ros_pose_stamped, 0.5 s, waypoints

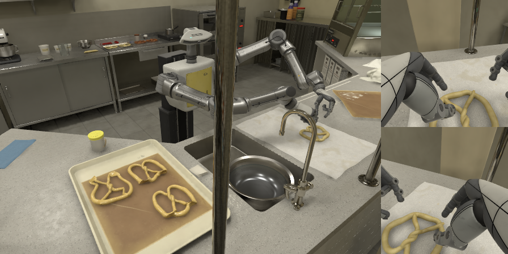R 734 224 1011, 9 53 -85, 99 0 10, 18, tips 15 26 134, 16 75 136, 7 47 80, -11 43 71. L 743 348 1011, 9 -54 -84, -99 0 -11, 18, tips 15 -27 135, 16 -75 136, 7 -47 80, -11 -44 72. Base. Camera 1197 -1038 1670, -65 58 -49, 68 73 -3
right_pose: {position: {x: 0.7339, y: 0.2240, z: 1.0108}, orientation: {x: -0.669, y: -0.689, z: -0.228, w: 0.157}}
right_gripper: {position: 0.0183}
right_thumb: {thumb_x: 0.0146, thumb_y: 0.0263, thumb_z: 0.1344}
right_index: {index_x: 0.0164, index_y: 0.0746, index_z: 0.1357}
right_middle: {middle_x: 0.0068, middle_y: 0.0470, middle_z: 0.0801}
right_ring: {ring_x: -0.0108, ring_y: 0.0434, ring_z: 0.0711}
left_pose: {position: {x: 0.7425, y: 0.3484, z: 1.0113}, orientation: {x: 0.668, y: -0.688, z: 0.233, w: 0.161}}
left_gripper: {position: 0.0181}
left_thumb: {thumb_x: 0.0146, thumb_y: -0.0266, thumb_z: 0.1346}
left_index: {index_x: 0.0160, index_y: -0.0748, index_z: 0.1356}
left_middle: {middle_x: 0.0070, middle_y: -0.0471, middle_z: 0.0802}
left_ring: {ring_x: -0.0109, ring_y: -0.0438, ring_z: 0.0715}
base: {forward: 0.0000, left: 0.0000, turn_left: 0.000}

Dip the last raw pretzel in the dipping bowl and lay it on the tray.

right_pose: {position: {x: 0.7355, y: 0.2197, z: 1.0106}, orientation: {x: -0.669, y: -0.689, z: -0.230, w: 0.159}}
right_gripper: {position: 0.0185}
right_thumb: {thumb_x: 0.0146, thumb_y: 0.0257, thumb_z: 0.1341}
right_index: {index_x: 0.0163, index_y: 0.0749, index_z: 0.1357}
right_middle: {middle_x: 0.0068, middle_y: 0.0470, middle_z: 0.0794}
right_ring: {ring_x: -0.0108, ring_y: 0.0434, ring_z: 0.0710}
left_pose: {position: {x: 0.7440, y: 0.3441, z: 1.0113}, orientation: {x: 0.669, y: -0.688, z: 0.231, w: 0.160}}
left_gripper: {position: 0.0182}
left_thumb: {thumb_x: 0.0145, thumb_y: -0.0261, thumb_z: 0.1342}
left_index: {index_x: 0.0158, index_y: -0.0747, index_z: 0.1356}
left_middle: {middle_x: 0.0069, middle_y: -0.0471, middle_z: 0.0796}
left_ring: {ring_x: -0.0109, ring_y: -0.0438, ring_z: 0.0716}
base: {forward: -0.0008, left: 0.0056, turn_left: 0.018}
